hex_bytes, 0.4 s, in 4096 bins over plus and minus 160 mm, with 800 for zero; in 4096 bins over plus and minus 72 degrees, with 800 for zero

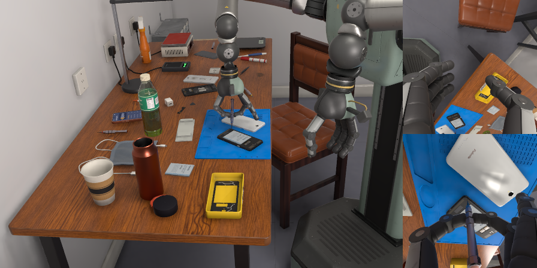R 52 710 1353, 1 99 -12, 100 -1 7, 5, tips 0 -13 129, 23 81 144, 0 10 131, -23 81 144. L 245 553 862, -16 98 -8, -90 -18 -40, 52, tips 0 36 145, 23 -34 146, 0 -34 146, -23 -34 146. Base. Camera 770, -4 49 87, 100 8 0

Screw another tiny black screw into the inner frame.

7DB7E98048AE7F3DA0FFF80080080080080080080080080080080080080080080080080080095C800800800800800800800800800800800800800800800
